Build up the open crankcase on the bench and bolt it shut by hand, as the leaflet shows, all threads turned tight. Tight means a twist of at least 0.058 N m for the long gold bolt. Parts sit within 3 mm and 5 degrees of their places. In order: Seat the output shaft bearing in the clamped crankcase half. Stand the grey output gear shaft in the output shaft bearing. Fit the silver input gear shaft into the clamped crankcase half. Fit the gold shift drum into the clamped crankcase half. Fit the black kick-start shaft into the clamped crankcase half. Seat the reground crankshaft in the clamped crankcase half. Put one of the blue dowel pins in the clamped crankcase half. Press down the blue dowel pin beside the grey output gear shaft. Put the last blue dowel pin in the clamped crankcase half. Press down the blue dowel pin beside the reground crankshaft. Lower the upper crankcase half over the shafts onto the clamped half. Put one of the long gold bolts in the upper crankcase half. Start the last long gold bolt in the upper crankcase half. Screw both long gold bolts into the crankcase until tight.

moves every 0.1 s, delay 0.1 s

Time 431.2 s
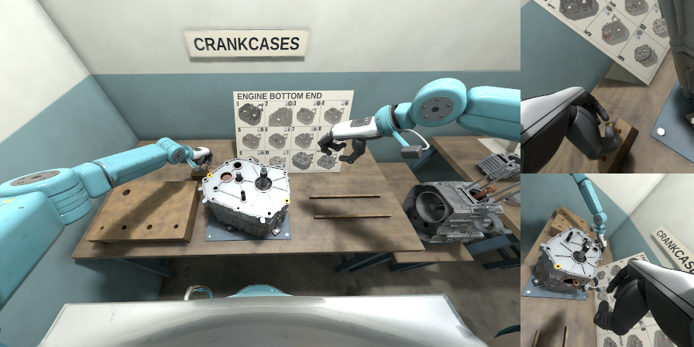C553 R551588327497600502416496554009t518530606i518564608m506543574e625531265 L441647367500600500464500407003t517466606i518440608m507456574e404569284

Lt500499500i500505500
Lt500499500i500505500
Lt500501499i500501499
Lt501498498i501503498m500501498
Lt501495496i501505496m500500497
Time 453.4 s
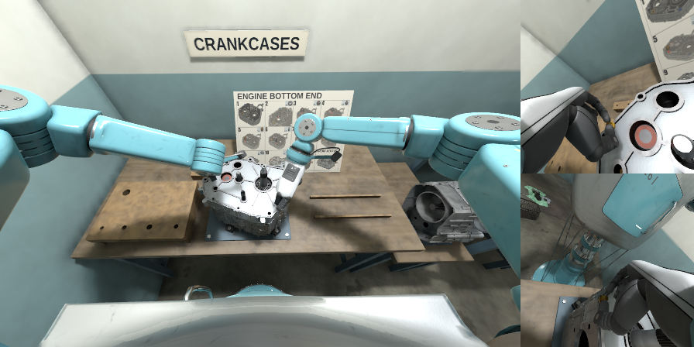C553 R519617309500600500444500417009t518530606i518564608m506543574e588550297 L456617333498600505566505425002t518466606i520444608m506455562e410538296

hold
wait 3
Rt500505500i500495500 Lt502491496i501509494
Li501510494
Ri501495500
Rt500498500i501495500
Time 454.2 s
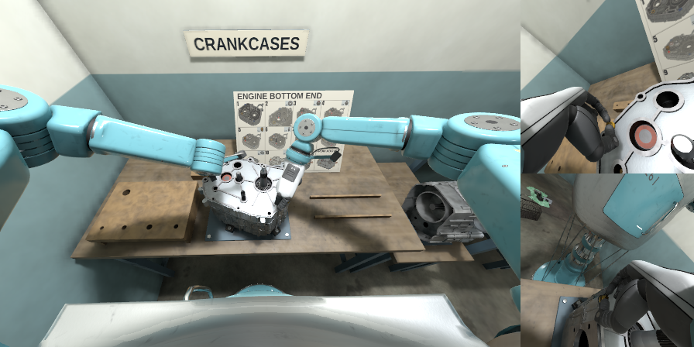C553 R519617309500600500445500417004t518533607i518560608m506543574e588550297 L456617333499600505566505425002t518466606i519444608m506455562e410538296

Rt500497500i501495500
Ri500495500
Ri500495500
Rt500501499i500499499
Rt501504498i501497497m500500498
Rm500500497
Rt500504499
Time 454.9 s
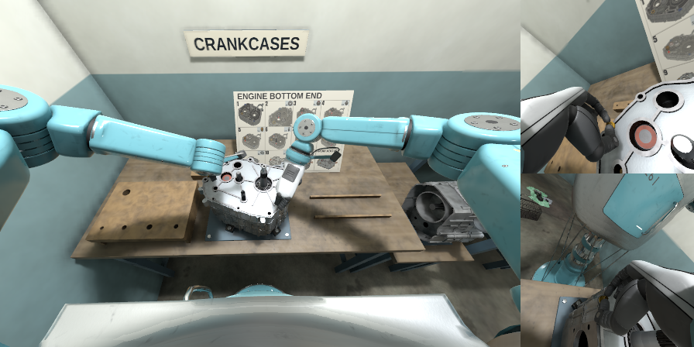C553 R519617308500600500445500417002t518533606i519555608m506543573e588550297 L456616333499600505566505425002t518466606i519444608m506455562e410538296

Ri501495498m500500497
Rm500500497 L500501501499500500500
Rt500504498i501494497m500500497 L499500501496500498500
R500501500500510500500i501493496m500500497e508496497 L499501501496512498500
R500501501500528500500 L499501502498534500500t502492497i501508495
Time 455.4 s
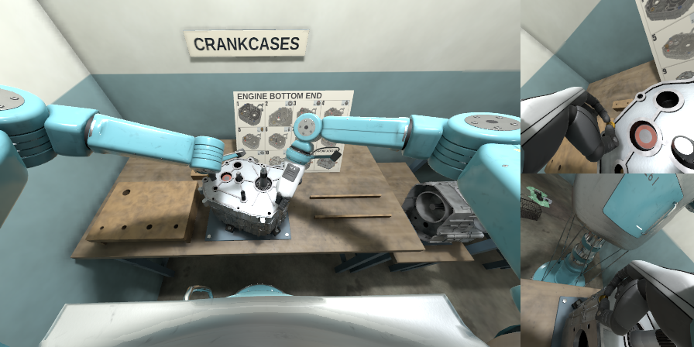C553 R519617309500600500445500417001t518534606i519556608m506543569e588550297 L456616333500600502566502425002t518466607i519444608m506455562e410538295

R500501501500542500500t501505497i501492496m500501498 L500501502499550500500t502491496i501509494e467486482
R501502502500546500500 L501501502500556500500
R501502502500545500500t501507496i501491495m500501498e529489484 L501501502500555500500
R501502501500542500500 L501501501500551500500e474496480
R501502501500537500500 L501501501500544500500
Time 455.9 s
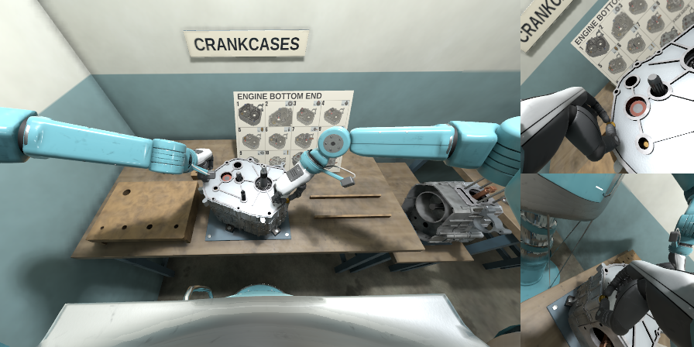C553 R519617310501600500405501470001t518534606i519555608m506544566e602546290 L457617334500600500491500400001t520466607i519445608m506455562e394533287

R501501501500526501500t501508496m500500498 L501501501501531500500
R501501500499515501500 L501501501501518500500
R501501500499509500500 L501501500500511500500t499494498i501507496m500500501
R500501500500508500500 L501501500500510500500t499497499i501504498m500500503
R500501500500508500500 L500501500500510500500m500501504
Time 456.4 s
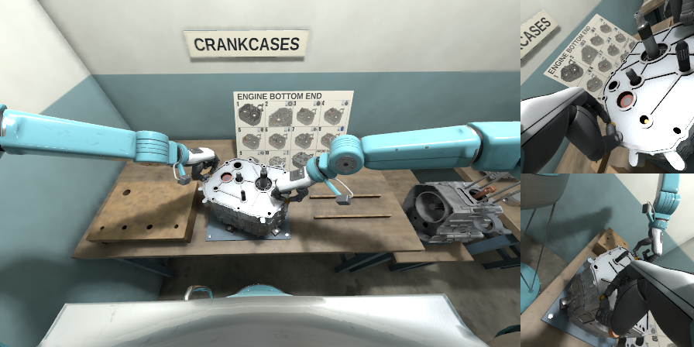C553 R519617310500600500401500513001t518534607i519555608m506545563e606542287 L457617334500600500442500419001t520466606i519445608m506455563e391529283

R500501500500508500500e503507497 L501501500500510500500
R500502500500508500500 L500501500499510500500t499496499m500501503
R500502500500509500500e505511495 L500501500499510500500m500500503
R500501500500509500500 L500501500500510501500e515485507
R500502500500508499500 L500501500500510501500e509492504
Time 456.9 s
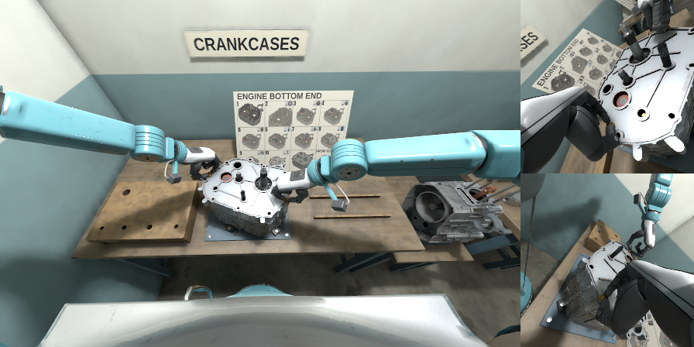C553 R519617310499600500404500529001t518534607i519555608m506545563e608544285 L457617334501600500427500431000t519466607i519444608m506456568e395521286

R500502500500509499500e500504499 L500501501500510500500e500504501
R500501500500511500500 L500501502500513500500
R501502500500513500500 L500501501500515500500
R500502500500513500500 L500501501500517500500
R500502500500513500500 L500501500500517500500e488532493
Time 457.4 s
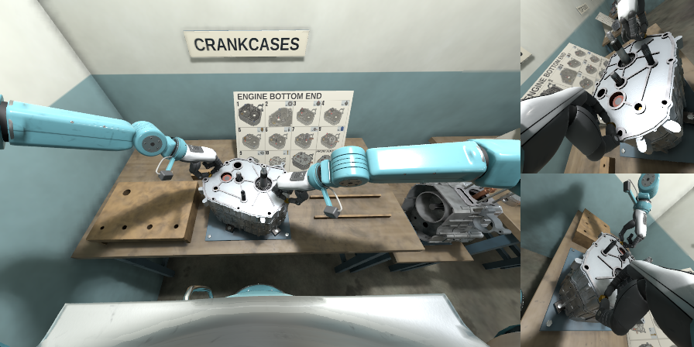C553 R520617310500600500411500545001t518534607i519555608m506545563e609548284 L457617335500600500415500447000t519466607i519445608m506456569e393527285

R501502500500514500500 L500501500500517500500e492530495
R501502500500514500500 L500501501500517500500
R501502500500519499500 L500501501500524500500e503529501
R501502500499532499500 L500502500500538500500
R501502499500542500500 L500502500500550500500
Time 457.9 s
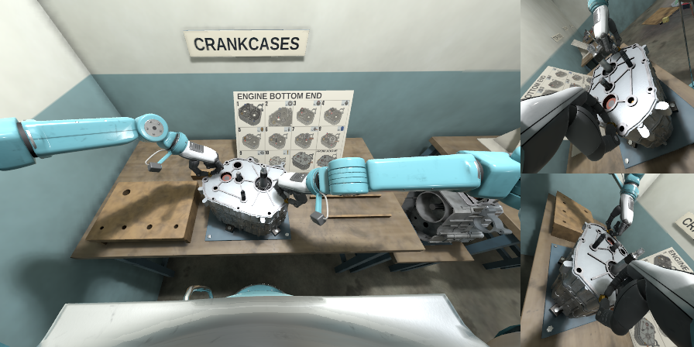C553 R520617310500600500430500572001t518534607i519555608m506545563e609553283 L458617334500600500401500485000t519465607i519445608m506456569e390542283

R501502499500546500500 L501502499500556500500
R501502499500547500500e466526514 L500502499500557500500
R501502499500547500500 L500502499500557501500
R501502499500546500500 L500502499500555501500e555500523
R500502499500543499500e459521510 L500501499500551501500
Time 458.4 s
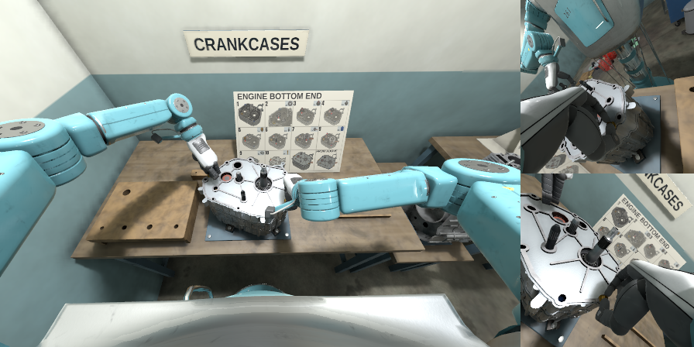C553 R521617310499600500506500600001t518534607i519555608m506545563e595566288 L458617334501600500434500575000t520465607i519444608m506456569e410550294

R500502499499537499500e463497517 L499501499500545501500
R500501499499523499500e477485516 L499501500500528501500
R500501500500509499500 L500501500499511501500
hold
L500501501t498497498
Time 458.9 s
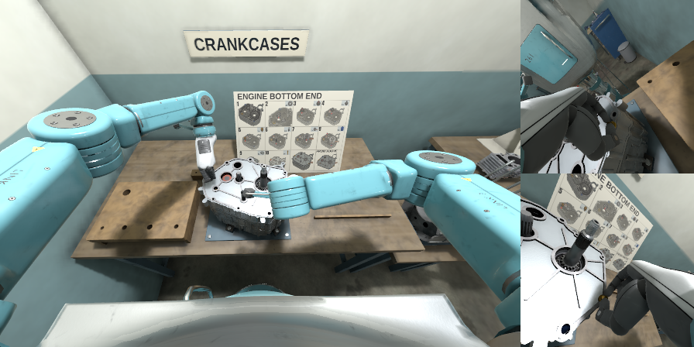C553 R521617309500600500548500588001t518534607i519555608m506545563e581567294 L458617333501600500480501598000t519465607i519444608m506456569e426549299

hold
hold
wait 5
Rt500507496i501492496 Lt498498499
Rt500503499i501497499e499497502 Lt499499499i500501499
Rt500499500i500501500 L500501500t500501500i500499500
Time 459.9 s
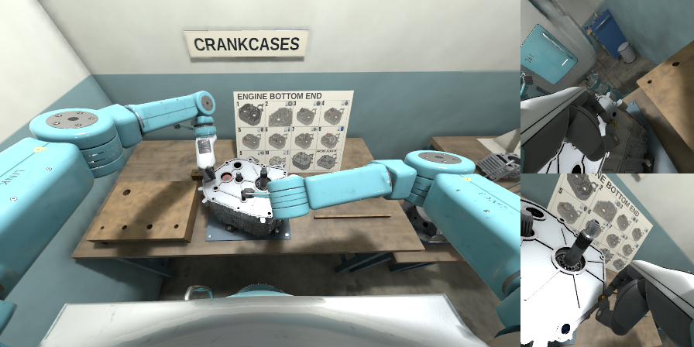C553 R521617309500600501548500588001t518534607i519555608m506545563e581567294 L458617333501600499480501598000t519465606i519444608m506456569e427549299

Re499495503 L499501500501500501500t500501500
Rt500498500i499502500 Lt500502500i500498500
Rt500497500i499503500 L499500500500500501500t500503500i500497500
Rt500495501i499504500 Lt500504500i499496500
Rt500497500i499505500m500499503 Lt499502500i499495500m500500502
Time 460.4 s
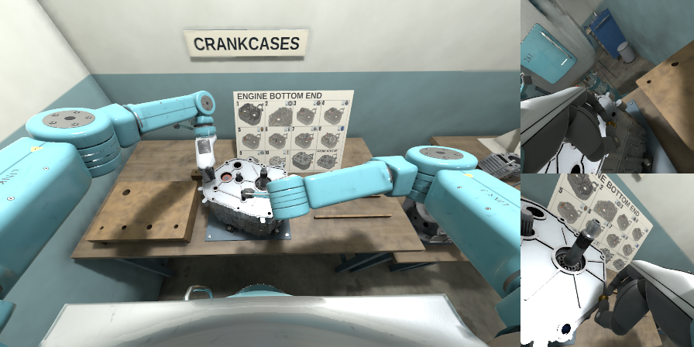C553 R521617309500600500548500588004t518532607i518557608m506545563e581565295 L458617333500600500480500598004t519468606i519442608m506456569e426549299

Rt500501500m500500506 Lt499500500m500500504
Rm500498507 Lm500500502
R500500500500498500500m500500506 L500500500500498500500m500500502
R499500501500480500500m500500505e515483501 L501500501500480500500m500500502
R499500501500459500500m500500502 L500501501500458500500e466499493
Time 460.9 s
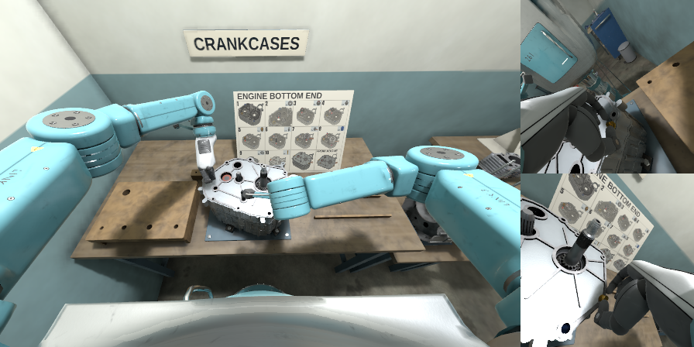C553 R521617309500600500544500590007t518531607i518563608m506543571e581565294 L458617333500600500476500597007t518469606i518437608m506456572e426549299

R499500501500447500500m500500502 L499500502500447500500m500500502
R499500500499444500500m500500502 L499499502500444500500
R499500501500443500500 L500499502500443499500e446495475
R499500501500444501500 L500499501500444499500
R499500500499446501500 L499499501500447499500
